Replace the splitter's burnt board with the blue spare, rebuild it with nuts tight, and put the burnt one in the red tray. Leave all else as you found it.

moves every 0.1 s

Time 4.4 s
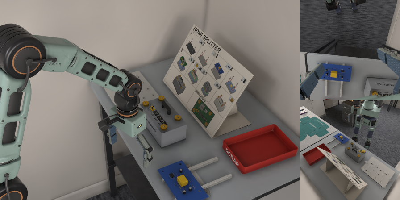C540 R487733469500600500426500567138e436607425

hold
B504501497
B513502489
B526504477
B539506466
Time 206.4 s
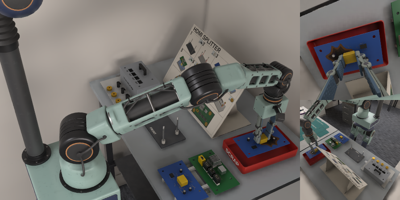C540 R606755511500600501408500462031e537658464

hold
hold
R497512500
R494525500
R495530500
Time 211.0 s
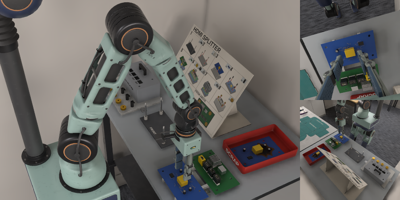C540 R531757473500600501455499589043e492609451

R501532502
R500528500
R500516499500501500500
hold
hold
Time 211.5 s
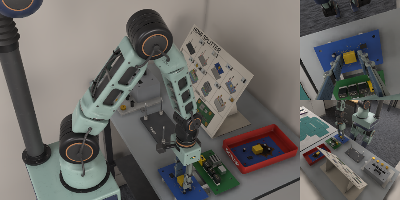C540 R531766473500600501456499590043e503615455

R499500500500500500481
hold
hold
hold
hold
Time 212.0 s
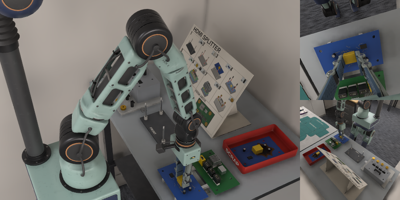C540 R531767473500600501456499590031e503615455

hold
R500499500500500500492
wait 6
R501499501
hold
hold
hold
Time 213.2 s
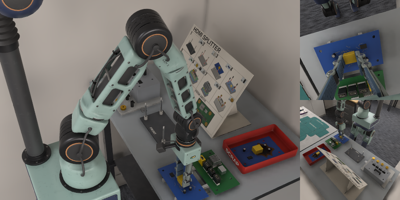C540 R531766473500600501456499590031e503615455

R499484500
R499467501
R498458504
R498458512
R496465525500499500500
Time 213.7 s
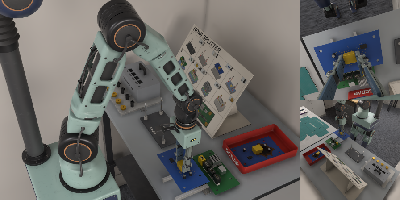C540 R530748477500600501456500590031e487607451

R493475537
R491488544
R490496547
R490500547
R491500548
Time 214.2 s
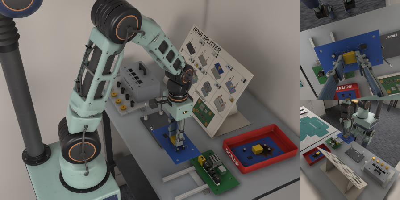C540 R525743501500600500455500589031e484606459

R490500549e513508517
R490500548e513508518
R491500547e510509521
R490499548
R490499548501499500500
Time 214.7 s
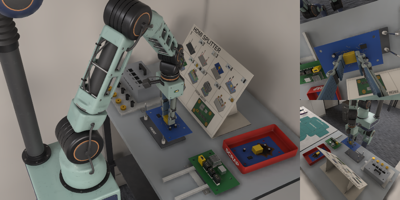C540 R520743528500600500455500589031e490611470

R491500545
R492500539
R494500531
R496499517
R499499505
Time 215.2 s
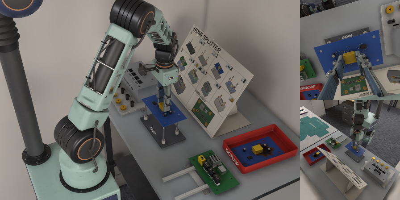C540 R517743544500600500454500589031e492616481

hold
hold
R498504499
R497507498
R498507498
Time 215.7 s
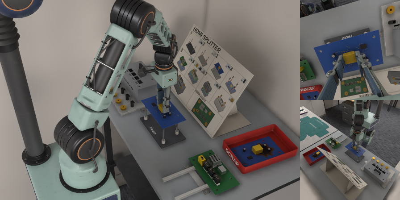C540 R516745543500600501454500589031e493617481

R499505499
R499505500
R500504500
R500502500
R500500500500501501500
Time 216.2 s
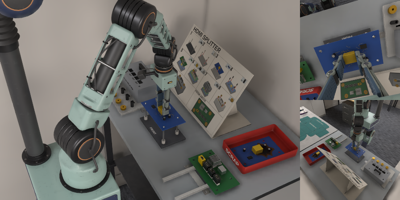C540 R516747543500600501454500589031e493617482

hold
R500500500500500500500
R500502500
R500514500
R500527500
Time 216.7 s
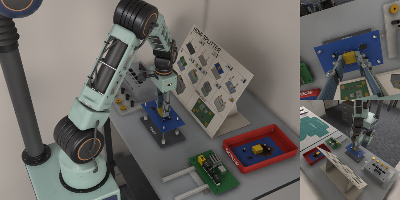C540 R516750543500600501455499589031e495619483

R500533500
R500531500
R500523500
R500515500
R500507500
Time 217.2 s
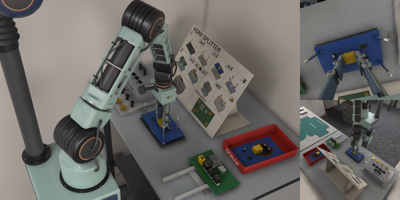C540 R516764543500600500455500589031e499626491

hold
hold
R500502499500500500512
hold
hold
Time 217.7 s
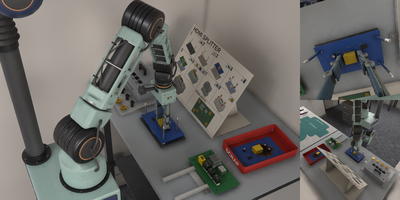C540 R516765543500600500455500589042e499626491

hold
hold
hold
R500482501
R499463502
R495452506
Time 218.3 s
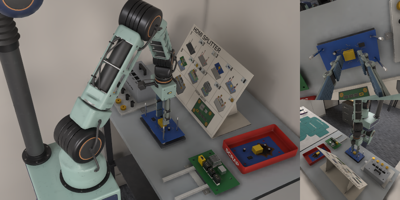C540 R516757544500600501455500589043e496622487

R490454513500500500485
R483463526e488492497
R475475535
R470488542
R468497544
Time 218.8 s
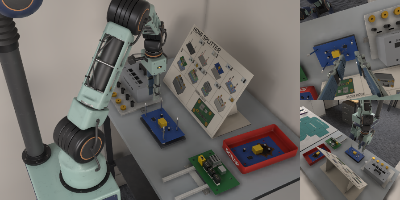C540 R507740556500600501455500589028e489619488

R468500544
R469500544500501501500
R469500544
R469501544
R469501543
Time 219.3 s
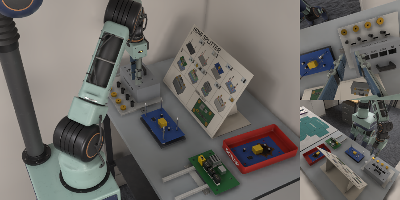C540 R488739583500600500456500590028e484629505

R469501544
R469504544
R470509542
R474522536
R480534529
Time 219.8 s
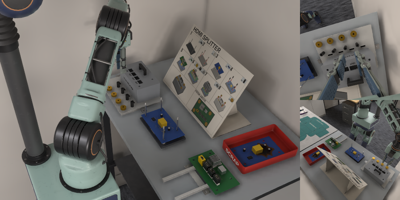C540 R473742604500600499455500590028e474646523

R488538518
R495534508
R499520502
hold
hold
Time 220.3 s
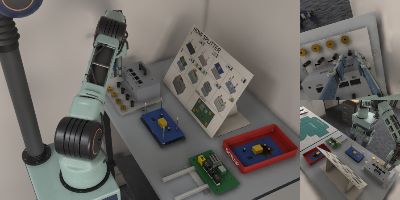C540 R468758610500600500455500590028e472657528

hold
R500510500e504505501
R500519500
R501522500
R500517501
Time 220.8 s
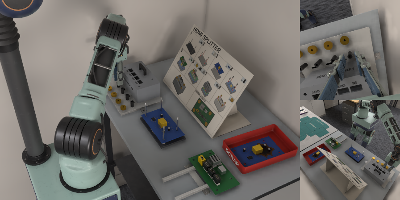C540 R468764610500600500455500590028e473660529

R500510501
hold
hold
R500500499500500500481
hold
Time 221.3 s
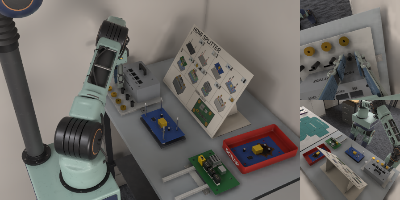C540 R468767610500600500455500589028e473662530

hold
hold
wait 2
R500500500500500500496
R500500500500500500504
hold
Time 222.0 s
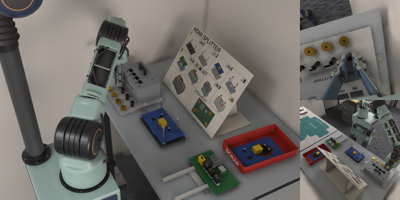C540 R468767610500600500455500589013e473662530

hold
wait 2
R500483500
R500465499
R503454495
R507454489
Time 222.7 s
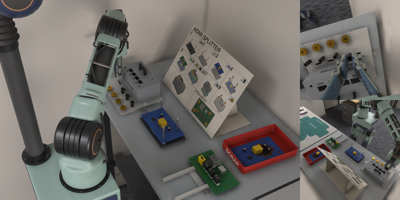C540 R468755610500600501455499590013e473654527

R514459479
R520468469
R524481462
R527492459
R529498458e518474470
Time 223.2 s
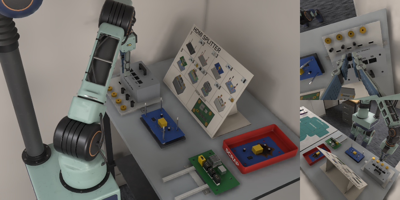C540 R478740595500600501455499589013e480634512

R529499458e517478471
R529500458499499500500
R528500457
R528500458
R528501459
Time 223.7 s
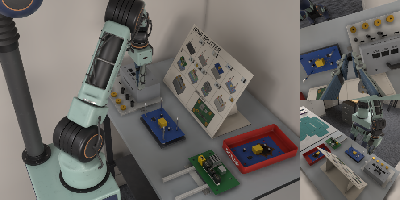C540 R495740569500600501455499589013e487622495

R522505467
R516508476
R508506488
R503502496
R500500500500500499500
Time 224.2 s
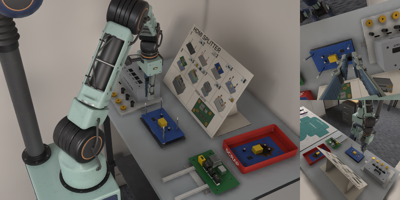C540 R503742558499600500455500589013e489619489

hold
hold
R494503496
R488507493
R490507495
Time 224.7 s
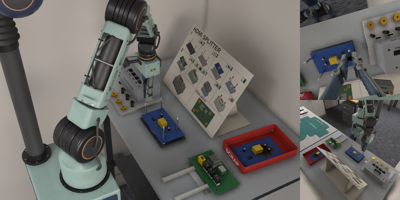C540 R500744556500600501455500589013e488618489

R497505499
R501505500
R500505500
R500503500
hold
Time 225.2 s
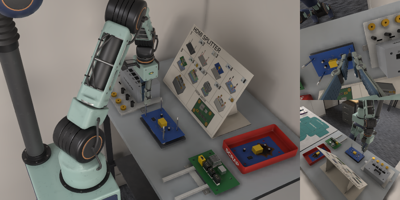C540 R499746556500600500455500589013e488619490

hold
R500513500
R500527501
R500534501
R500531500
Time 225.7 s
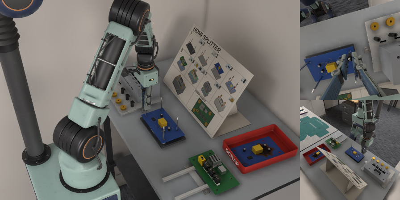C540 R499756556500600500455500589013e490624495

R500523500
R500515500
R500507500
hold
hold
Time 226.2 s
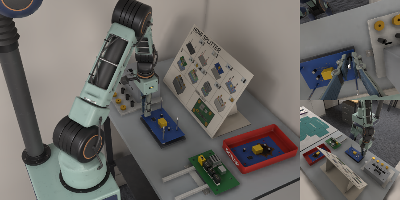C540 R499763556500600500455500589013e491627499

R500501500500500500514
hold
hold
hold
hold
hold
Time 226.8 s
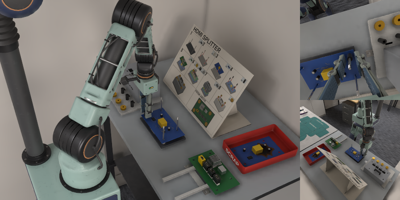C540 R499763556500600500455500589027e491627499

R500483500
R500465500e497484480
R499455500e495481476
R498455503e490482480
R490464517
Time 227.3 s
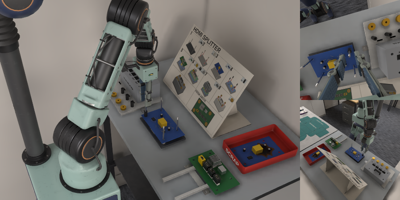C540 R499746557501600501455499589027e488619490

R481477531
R475490540
R474498543
R474501544
R473502544500501501500
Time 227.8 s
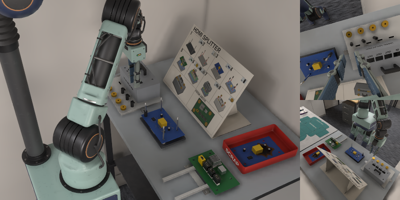C540 R487739577500600500455500589027e483625502

R474505542
R475512541
R480524534
R485535526
R491537516
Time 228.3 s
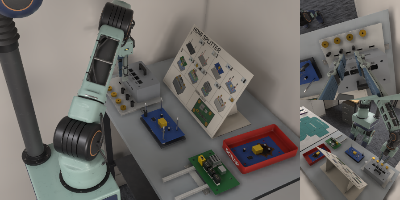C540 R474749597500600499455501589027e478642519

R496532507
R499518501
R501505500
hold
hold
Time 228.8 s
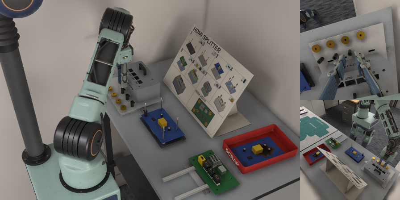C540 R473758599500600500455500589027e477646522

R500510500
R499519500e503510505
R499522500e503511505
R500518500e502509504
R500510500
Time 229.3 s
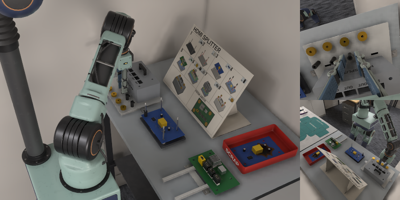C540 R473765599500600500455500589027e478651524

hold
hold
R500499500500500500482
hold
hold
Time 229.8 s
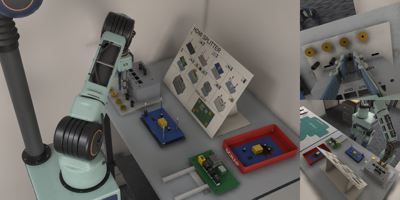C540 R473767599500600500455500589014e478651524

hold
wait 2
R500501500500500500496
R500501500500500500504
hold
hold
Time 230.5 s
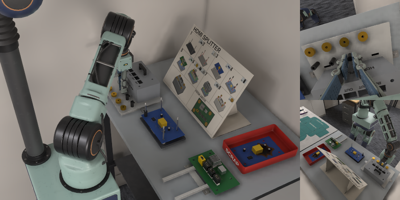C540 R473767599500600500455500589013e478651524

hold
hold
R500483500
R501464499
R503453494
R507453488500500500500
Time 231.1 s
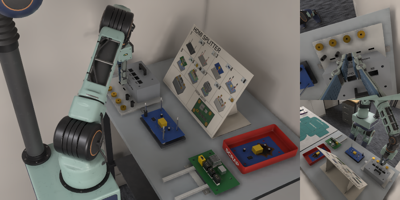C540 R474752597500600501455499590013e478644520

R514460478
R521469467
R525482461
R527493457
R527499456e513479469
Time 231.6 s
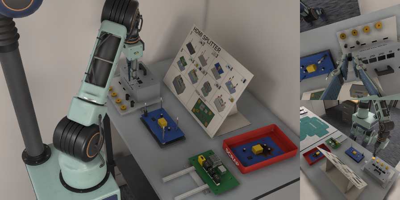C540 R487740578500600501455499590013e483626503

R527500456
R529500455
R528500456499499500500
R528500455
R528500456
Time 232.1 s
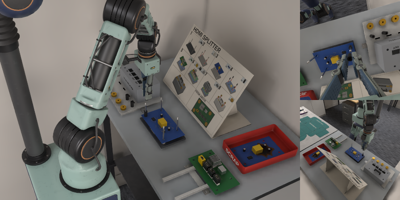C540 R500740556500600501455499589013e487617486

R528500456
R528500456
R528499455
R527500456
R522505465
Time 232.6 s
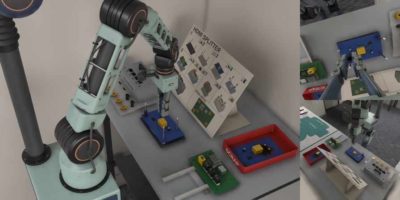C540 R517740529499600501455499589013e488611472

R516509475
R508506487
R503502496
hold
hold
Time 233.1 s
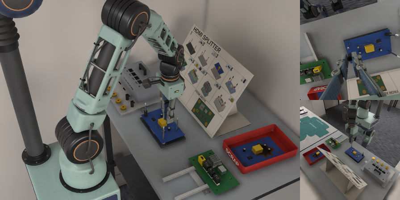C540 R520742524500600500455499589013e489611470

hold
R493504496
R487508493
R490507494
R497505498
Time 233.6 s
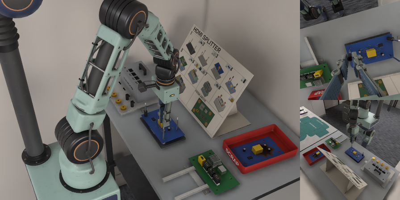C540 R516745522500600500455499589013e488610470

R500505500
R500505501
hold
hold
hold
R500514500
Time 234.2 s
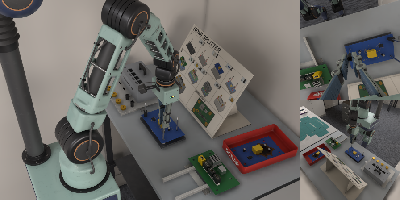C540 R516746522500600500455499589013e489611471

R500528500e517512512
R501533500e519515515
R500530500e515514516
R500522500e510510513
R500514500e506507508
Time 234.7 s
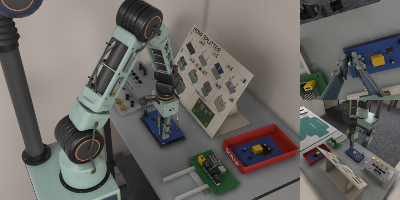C540 R517762522499600500455500589013e497618478

R500507500e502503504
Re500501501
hold
hold
R500502500500500499514
hold
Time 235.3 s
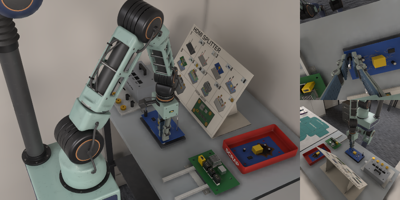C540 R517763522500600500455500589016e497619479

hold
hold
hold
hold
R500482500
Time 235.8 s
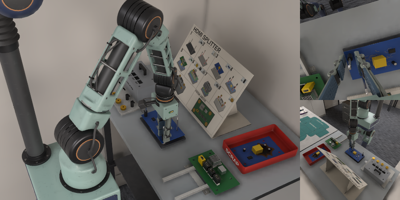C540 R516763522500600500455500589027e497619480

R500464500
R499453500
R497454505
R490464519
R481478534
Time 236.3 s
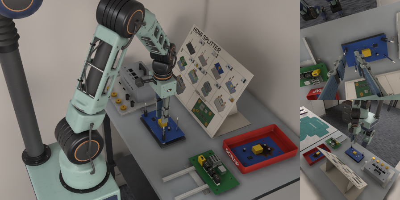C540 R513741528501600501455500589027e486610470

R476491543
R474498546500500501500
R473500545e505511525
R474500545
R474500546
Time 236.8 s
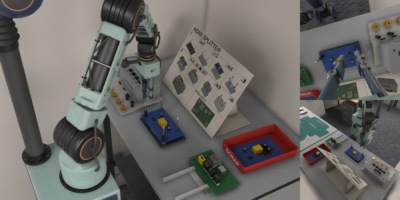C540 R501739550500600500455500589027e486615483

R474500546
R474500545501501500500
R474501544
R474505545
R476511543
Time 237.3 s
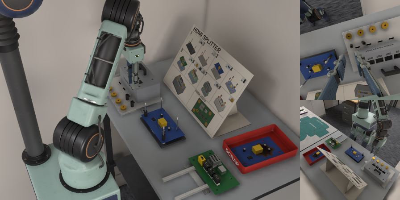C540 R486740575500600500456500590027e483624500

R480523537
R484534528
R490537517
R496533507
R500519502
